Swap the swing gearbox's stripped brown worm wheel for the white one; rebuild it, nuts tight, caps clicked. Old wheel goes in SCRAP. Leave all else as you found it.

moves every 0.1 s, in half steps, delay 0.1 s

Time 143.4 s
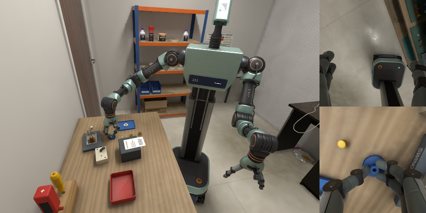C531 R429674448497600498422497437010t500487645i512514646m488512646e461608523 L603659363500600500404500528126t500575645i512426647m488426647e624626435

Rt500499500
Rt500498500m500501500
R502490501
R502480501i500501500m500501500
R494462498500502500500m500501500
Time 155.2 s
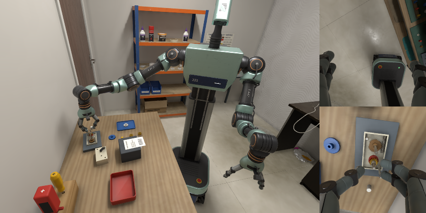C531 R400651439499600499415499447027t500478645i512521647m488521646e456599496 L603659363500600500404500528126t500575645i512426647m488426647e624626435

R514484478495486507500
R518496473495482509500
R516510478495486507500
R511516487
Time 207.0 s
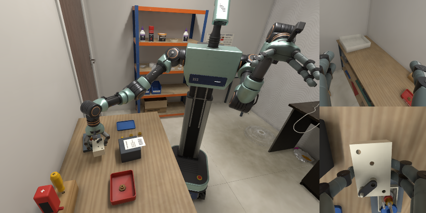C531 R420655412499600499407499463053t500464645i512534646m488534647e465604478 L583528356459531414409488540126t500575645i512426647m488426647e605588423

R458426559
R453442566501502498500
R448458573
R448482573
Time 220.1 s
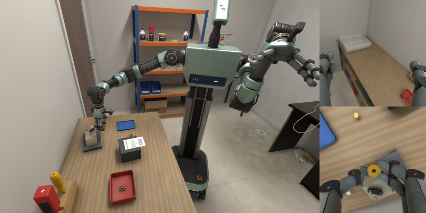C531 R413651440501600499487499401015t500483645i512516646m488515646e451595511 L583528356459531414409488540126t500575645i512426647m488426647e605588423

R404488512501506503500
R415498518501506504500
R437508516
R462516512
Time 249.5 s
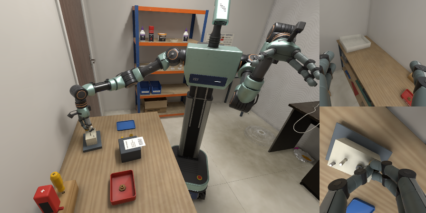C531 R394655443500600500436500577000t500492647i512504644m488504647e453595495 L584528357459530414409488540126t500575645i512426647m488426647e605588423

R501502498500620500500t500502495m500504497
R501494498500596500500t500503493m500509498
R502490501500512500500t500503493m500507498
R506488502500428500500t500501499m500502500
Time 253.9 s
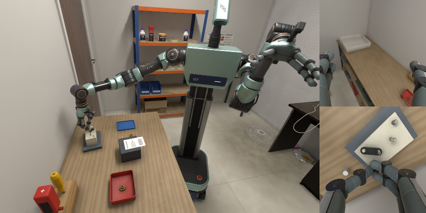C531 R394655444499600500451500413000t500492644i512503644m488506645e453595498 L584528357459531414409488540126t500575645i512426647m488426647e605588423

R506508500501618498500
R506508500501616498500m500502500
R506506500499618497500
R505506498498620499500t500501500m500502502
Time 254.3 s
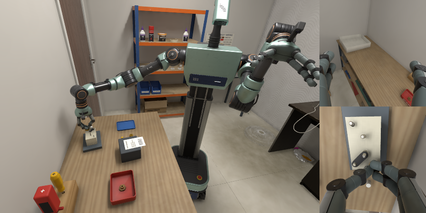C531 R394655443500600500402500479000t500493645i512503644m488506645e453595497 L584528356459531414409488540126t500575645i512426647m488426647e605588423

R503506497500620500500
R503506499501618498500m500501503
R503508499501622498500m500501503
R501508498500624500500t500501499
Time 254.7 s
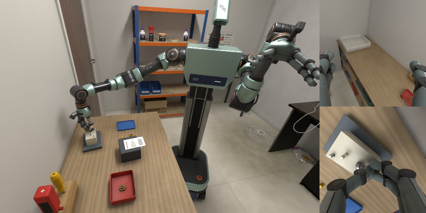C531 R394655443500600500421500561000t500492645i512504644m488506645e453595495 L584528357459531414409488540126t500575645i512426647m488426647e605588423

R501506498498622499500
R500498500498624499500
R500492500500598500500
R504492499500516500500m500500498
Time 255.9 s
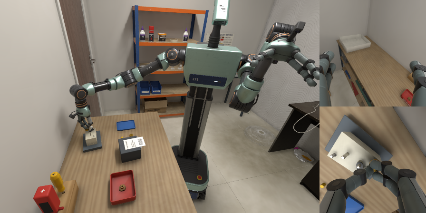C531 R394654443500600500403500525000t500492644i512504644m488506645e453595498 L583528356459531414409488540126t500575645i512426647m488426647e605588423

R504496508500384500500
R502496507500384500500
R500496506500386500500
R500498506500388500500
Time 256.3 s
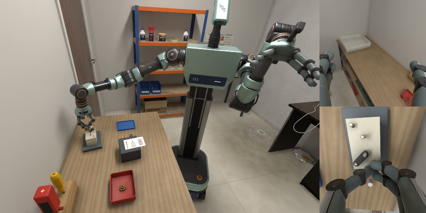C531 R394654444500600500417500444000t500492644i512504644m488506645e452595499 L583528356459531414409488540126t500575645i512426647m488426647e605588423

R500498506500386500500
R501496504500384500500
R499496502500384500500
R499496502500386500500
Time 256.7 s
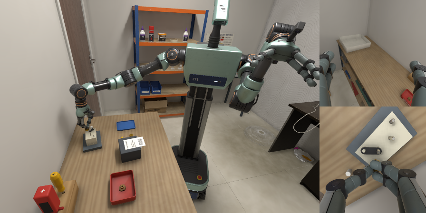C531 R393654445500600500484500401000t500492644i512504644m488506645e452594498 L583528356459531414409488540126t500575645i512426647m488426647e605588423

R499498502500384500500
R497498501500386500500
R498498499500386500500
R501496498500384500500
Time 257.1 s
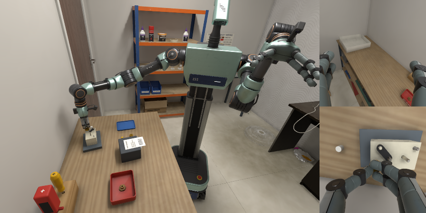C531 R392654444500600500562500421000t500492644i512504644m488506645e453594496 L583528356459531414409488540126t500575645i512426647m488426647e605588423

R503496499499384502500
R503498499497384501500
R503498499500396500500
R503498499500436500500
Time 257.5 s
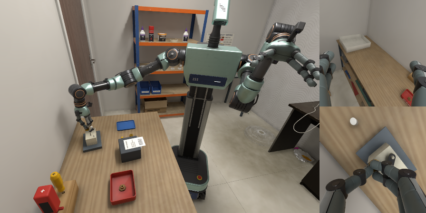C531 R392654444500600500600500493000t500492644i512504644m488506645e453594495 L583528356459531414409488540126t500575645i512426647m488426647e605588423

R504498499500476500500
R503498503
hold
R503498503500510500500
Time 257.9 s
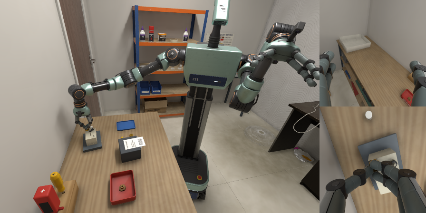C531 R392654443500600500599500512000t500492644i512504644m488506645e453594495 L583528356459531414409488540126t500575645i512426647m488426647e605588423

R502506505500546500500
R504512506500582500500
R504510506500600500500
R504508508500606500500m500501501
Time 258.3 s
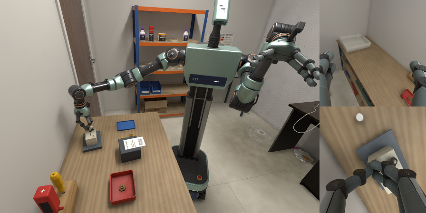C531 R392655444500600500596499473000t500492644i512503644m488506645e453594495 L584528356459531414409488540126t500575645i512426647m488426647e605588423

R504508508500606500500t500502500m500501502
R504508508502604501500t500503500
R504508508502604501500t500505500m500499503
R504506508501606498500
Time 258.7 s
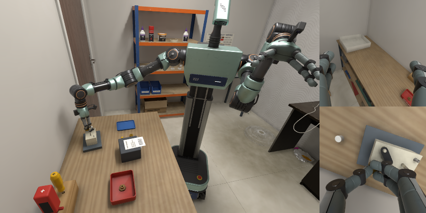C531 R393655444500600500552500415000t500492645i512503644m488508646e453595497 L584528356459531414409488540126t500575645i512426647m488426647e605588423

R504500506501604498500t500506498m500496502
R504494506501594498500t500506497m500494500
R502494505503562499500t500499499m500497496
R502496505m500501497
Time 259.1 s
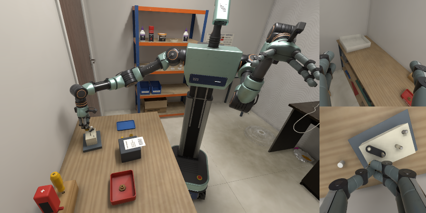C531 R393654444500600500486500401000t500495645i512504645m488505648e452595498 L583529356459531414409488540126t500575645i512426647m488426647e605588423

Rm500501497
Rm500501500
hold
Rt500497501i500504502m500503502
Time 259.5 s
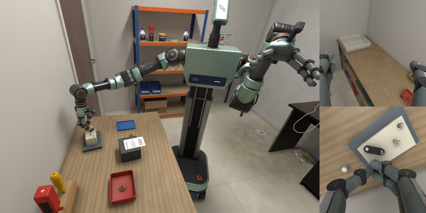C531 R393654445500600500482500402000t500493645i512504644m488506645e452594498 L584528356459531414409488540126t500575645i512426647m488426647e605588422

Rt500489501i500514502m500512502
Rt500485501i500517502m500515501
Rt500488500i500514501
hold
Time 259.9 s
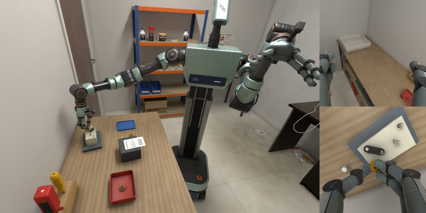C531 R393654445501600500482500402019t500481646i512516647m488517647e452594498 L583528356459531414409488540126t500575645i512426647m488426647e605588423

hold
hold
hold
R500512500
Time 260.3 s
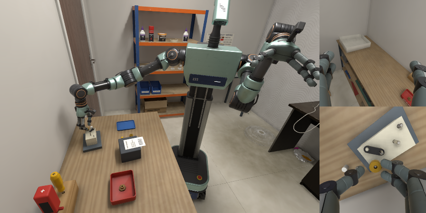C531 R393654445500600500482500402027t500477645i512522647m488522647e452594498 L583528356459531414409488540126t500575645i512426647m488426647e605588423

R501524496
R503518497
R503504499
hold
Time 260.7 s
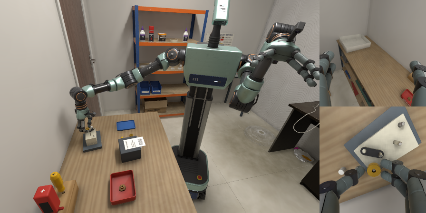C531 R393658444501600500482500402028t500477645i512522647m488522647e453595496 L583528356459531414409488540126t500575645i512426647m488426647e605588423

hold
Rt500504500i500495500m500496500
Rt500505500i500494500m500495500
Rt500505500i500494500m500495500
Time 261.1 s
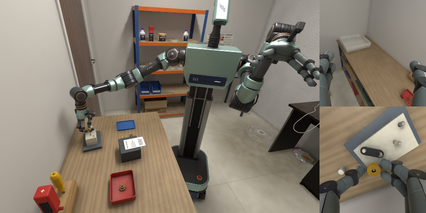C531 R393658444500600500482500402022t500480645i512518647m488519647e453595496 L583528356459531414409488540126t500575645i512426647m488426647e605588423

Rt500505500i500494500m500495500
Rt500502500i500499500m500495500
Rt500500499m500498500
Rt500510496i500491496m500493497
Rt500519491i500483493m500487494
Rt500519491m500487494
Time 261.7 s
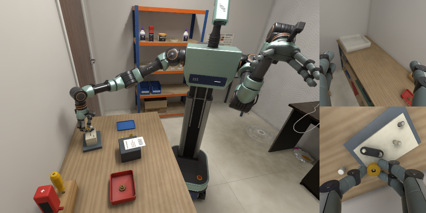C531 R393658444501600500482500402015t500483645i512515647m488515646e453595496 L583528356459531414409488540126t500575645i512426647m488426647e605588423

Rt500518492
hold
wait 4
R502494501
hold
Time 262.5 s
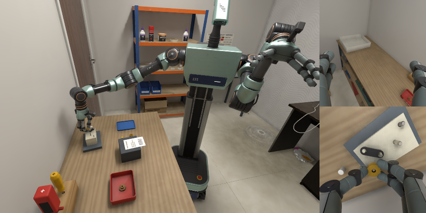C531 R393658444501600500482500402014t500484645i512515646m488514646e454595495 L583528356459531414409488540126t500575645i512426647m488426647e605588423

Rt500519492i500484494m500487495
Rt500521490i500482493m500485494
R503494503499502502500t500525487i500480491m500483492
R503494503499516502500
R503494503500532500500
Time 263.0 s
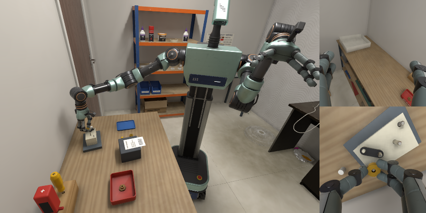C531 R393658444500600500478500403013t500484645i512514646m488514646e453596496 L583528356459531414409488540126t500575645i512426647m488426647e605588423

R504494501500540500500t500524488
R504494501500540500500
R504494501499540502500
R504494501500542500500
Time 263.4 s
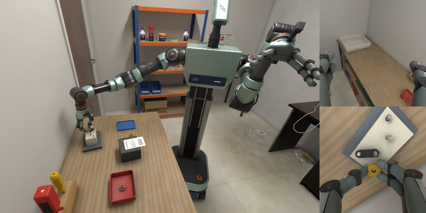C531 R393658444500600500451500413013t500484645i512514646m488514646e453596496 L583528356459531414409488540126t500575645i512426647m488426647e605588423

R502494501500542500500
R502494501500540500500
R504494501499532502500
R502494501499520502500
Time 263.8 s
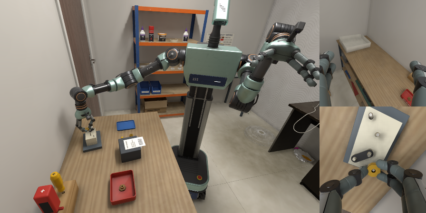C531 R393658444500600500429500429013t500484645i512513646m488514646e454596496 L583528356459531414409488540126t500575645i512426647m488426647e605588423

R501494503500516500500
R501494503500514500500
R501494503500514500500
R501494503499514502500
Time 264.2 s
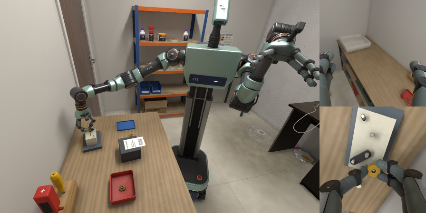C531 R393658443501600500423501437013t500484645i512513646m488514646e454596496 L583528356459531414409488540126t500575645i512426647m488426647e605588423

R501494503499516502500
R503496503500494500500
hold
hold
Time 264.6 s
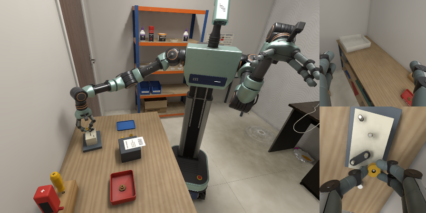C531 R393658443500600500423500436013t500484645i512513646m488514646e454596496 L583528356459531414409488540126t500575645i512426647m488426647e605588423

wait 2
Rt500513495i500490497m500491497
Rt500499500i500499500m500499500
Rt500499500i500501500m500501500
Rt500498500i500502500m500502500
Rt500497499i500504499m500503499
Rt500497500i500504500m500504500
Rt500497500
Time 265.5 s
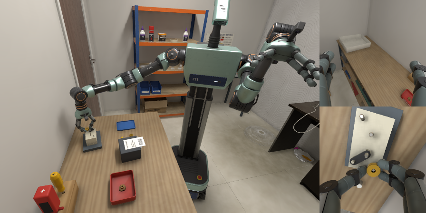C531 R393658444500600500423501437021t500480645i512518646m488518646e454596496 L583528356459531414409488540126t500575645i512426647m488426647e605588423

Rt500499500i500502500m500502500
Ri500503500
Rt500499500m500502500
R504484501
R504462501t500499501m500502501
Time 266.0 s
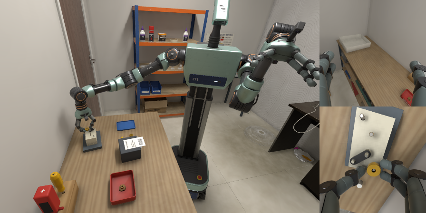C531 R393657444501600500423501437026t500478645i512521647m488521646e453595496 L583528356459531414409488540126t500575645i512426647m488426647e605588423

R510452501500498500500t500499501i500501500
R527462501500494500500
R540476500500484500500
R551490499500472500500
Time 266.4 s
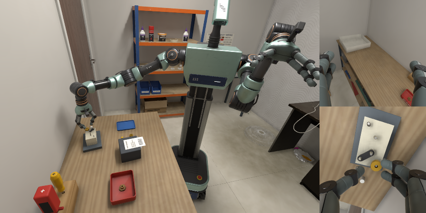C531 R398650443500600500426500433028t500477646i512522647m488522647e452594502 L583528356459531414409488540126t500575645i512426647m488426647e605588423

R558496497500464500500
R563502497498462499500
R567502496499462497500
R571504498501462498500
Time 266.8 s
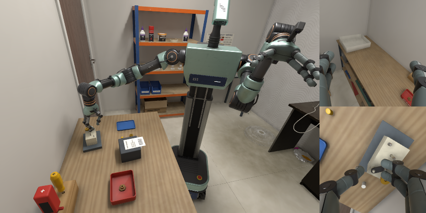C531 R410651442500600500447500415028t500477646i512522647m488522647e451594511 L583528356459531414409488540126t500575645i512426647m488426647e605588423

R569504497500462500500
R571506498498460499500
R566504498499462497500
R561504501501462498500
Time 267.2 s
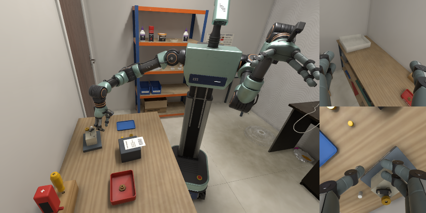C531 R424652441500600500473500404028t500477646i512522647m488522647e451593516 L583528356459531414409488540126t500575645i512426647m488426647e605588423

R559506502500462500500
R556508503500462500500
R563512508500462500500
R576518514500462500500
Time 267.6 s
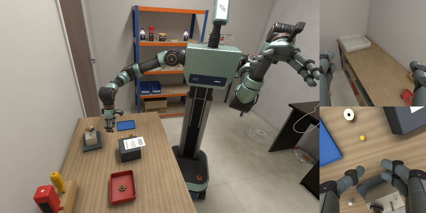C531 R436655441500600500500500400028t500477646i512522647m488522647e451594520 L583528356459531414409488540126t500575645i512426647m488426647e605588423

R583526523500462500500
R581534533501462498500
R569536538501462498500
R555534537498464499500
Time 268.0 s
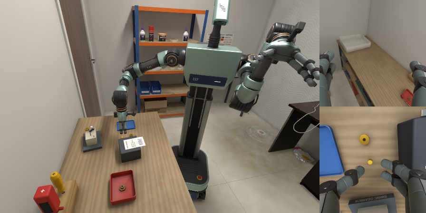C531 R452662447500600500527501404028t500477646i512522647m488522647e452593526 L584528356459531414409488540126t500575645i512426647m488426647e605588423

R544536531498472499500
R532536522501486498500
R521528514
hold
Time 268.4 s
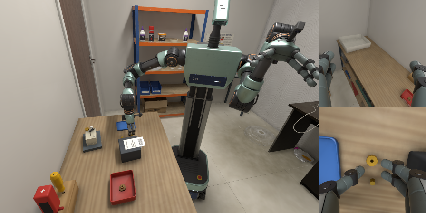C531 R459669452500600500540500408028t500477646i512522647m488522647e454596530 L583528356459531414409488540126t500575645i512426647m488426647e605588423

R503502503
hold
hold
R501508503499498502500
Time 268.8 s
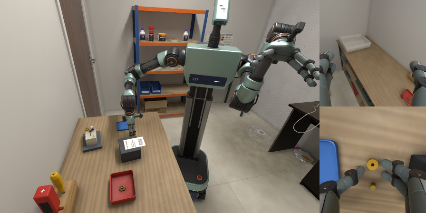C531 R459670452500600500540500408028t500477646i512522647m488522647e455597530 L583528356459531414409488540126t500575645i512426647m488426647e605588423

R502522505
R502528505
R501524503498500499500
R502512501
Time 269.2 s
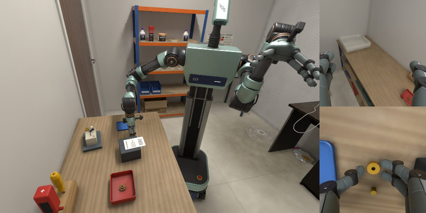C531 R459675452500600500541500409028t500477646i512522647m488522647e458603531 L583528356459531414409488540126t500575645i512426647m488426647e605588423

hold
R503498503
hold
Rt500505500i500496500m500496500
Ri500495500m500495500
Rt500506500i500495500m500495500
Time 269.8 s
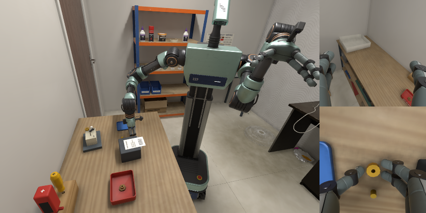C531 R459676452500600499541499409024t500479646i512520647m488520647e459603531 L583528356459531414409488540126t500575645i512426647m488426647e605588423

Rt500506500i500495500m500495500
Rt500506500i500495500m500495500
Rt500502499i500499499m500499499
Rt500505497i500496498m500496498
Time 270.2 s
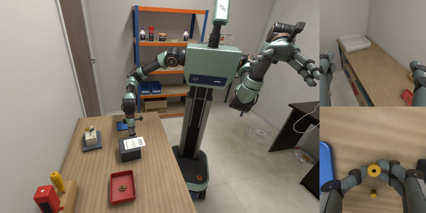C531 R459676452500600499541499409016t500483647i512517647m488517647e458603531 L583528356459531414409488540126t500575645i512426647m488426647e605588423

Rt500509496i500493497m500493497
Rt500512495i500492497m500491497
Rt500511496
Ri500492497
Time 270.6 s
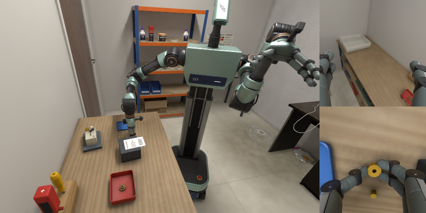C531 R459676452500600499541499409015t500485645i512516646m488516646e459603531 L583528356459531414409488540126t500575645i512426647m488426647e605588423

hold
hold
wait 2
R500500500
hold
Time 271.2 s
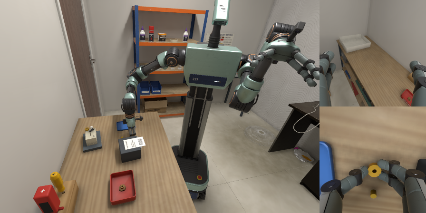C531 R459676452500600499541499409014t500485645i512516646m488516646e459603531 L583528356459531414409488540126t500575645i512426647m488426647e605588423

R501498503
hold
hold
R502492501
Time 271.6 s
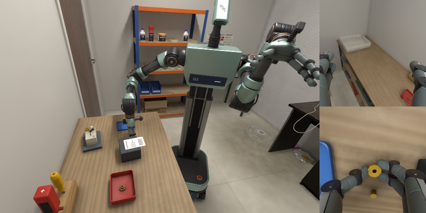C531 R459676452500600499541499409014t500485645i512516646m488516646e459603531 L583528356459531414409488540126t500575645i512426647m488426647e605588423

R500482500
R485464495
R466452488
R445448476
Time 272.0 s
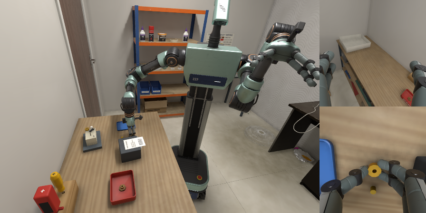C531 R457671451500600499541499409014t500485645i512516646m488516646e454596529 L583528356459531414409488540126t500575645i512426647m488426647e605588423

R429448468
R421452465
R417452466
R417454466
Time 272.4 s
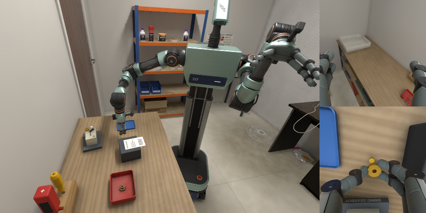C531 R442661444501600499541499409014t500485645i512516646m488516646e452594522 L583528356459531414409488540126t500575645i512426647m488426647e605588423

R417456464
R417462464
R417466464
R419476465
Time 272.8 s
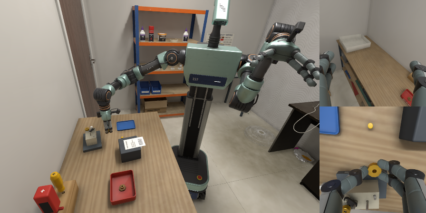C531 R423653436501600499541499409014t500485645i512516646m488516646e454600508 L583528356459531414409488540126t500575645i512426647m488426647e605588423

R427488467
R445504476
R469516487
R487512495
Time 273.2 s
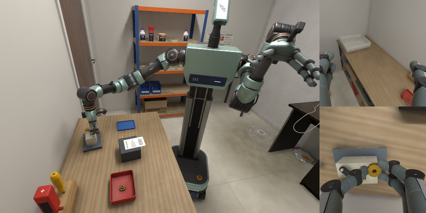C531 R409652430502600499541499409014t500485645i512516646m488516646e457600494 L583529356459531414409488540126t500575645i512426647m488426647e605588423

R496502501
hold
hold
hold
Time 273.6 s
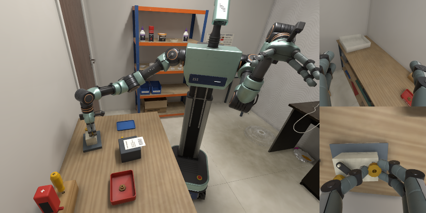C531 R408654430500600499541499409014t500485645i512516646m488516646e457600493 L583528357459531414409488540126t500575645i512426647m488426647e605588423

R505500504499500504500
R505504504
R504506506
R503504503
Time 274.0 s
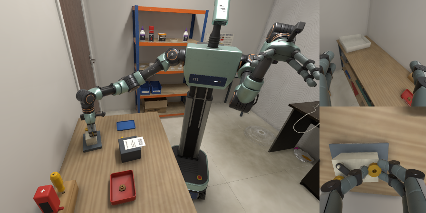C531 R408655430499600499541499409014t500485645i512516646m488516646e457601494 L583528356459531414409488540126t500575645i512426647m488426647e605588423

R503504503
R502506501
R504506501
R504506501
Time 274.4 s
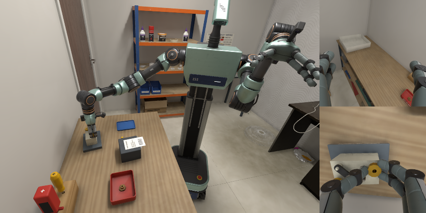C531 R408657430499600499541499409014t500485645i512516646m488516646e457602494 L583528356459531414409488540126t500575645i512426647m488426647e605588423

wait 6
R504496501
hold
hold
R506496502500546500500
